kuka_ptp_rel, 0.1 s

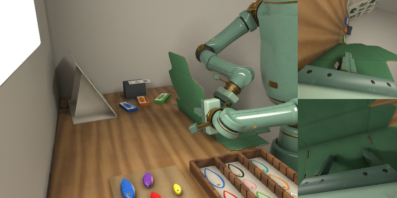R joints 64 17 -106 113 44 -115 145, 421 -30 18, 72 -1 -69, -1 -100 0, 90. L joints 38 22 -22 62 142 -94 27, 538 123 99, 7 -99 -11, 1 -11 99, 0. Torso joints 338. Base. Camera 945 1111 466, -22 -93 -28, -97 25 -7

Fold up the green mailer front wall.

R: PTP_REL {A1 -0.02, A2 -0.03, A3 0.01, A4 0.01, A5 0.02, A6 -0.08, A7 0.02}
L: PTP_REL {A1 0.62, A2 -0.58, A3 0.52, A4 -2.33, A5 -1.56, A6 1.66, A7 -1.49}
